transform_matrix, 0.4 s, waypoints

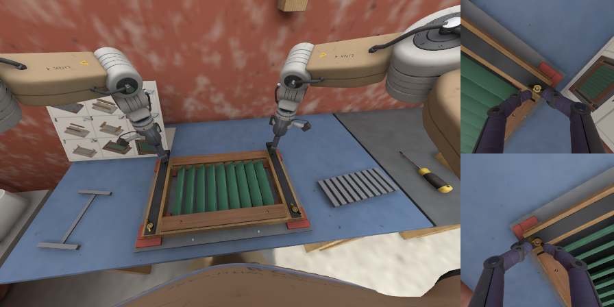R 487 -221 88, 0 0 -100, -86 51 0, 18, tips 0 -17 146, 0 17 147. L 484 208 88, 0 -1 -100, 78 62 -1, 17, tips 0 17 146, 0 -16 146. Base. Camera 99 -8 528, 64 -7 -76, -10 -99 0
right matrix: -0.505 -0.863 -0.005 0.487 -0.863 0.505 0.001 -0.221 0.001 0.005 -1.000 0.088; gripper: 0.018; thumb: 0.000 -0.017 0.146; index: 0.000 0.017 0.147
left matrix: -0.624 0.781 -0.003 0.484 0.781 0.624 -0.006 0.208 -0.003 -0.006 -1.000 0.088; gripper: 0.017; thumb: 0.000 0.017 0.146; index: 0.000 -0.016 0.146
base: 0.000 0.000 0.000

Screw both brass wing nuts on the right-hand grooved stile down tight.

right matrix: 0.040 -0.999 -0.002 0.487 -0.999 -0.040 0.000 -0.222 0.000 0.002 -1.000 0.071; gripper: 0.017
left matrix: -0.946 0.324 -0.004 0.484 0.324 0.946 -0.001 0.208 0.003 -0.002 -1.000 0.071; index: 0.000 -0.017 0.147
